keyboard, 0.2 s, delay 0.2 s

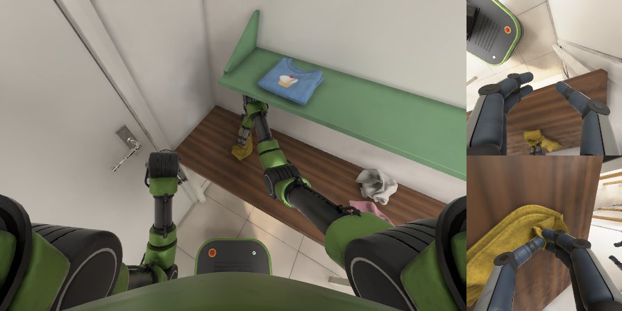R 46 688 493, -27 83 -49, -39 -56 -73, 0, tips 0 -7 145, 12 5 146, -12 6 147. L -225 654 310, 4 100 7, -55 -4 83, 34, tips 0 26 145, 12 -25 146, -12 -25 146. Base. Camera 1531, 0 85 52, 100 0 0

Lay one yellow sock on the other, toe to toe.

R> d1 f2 w2 i4 l2 L> x1
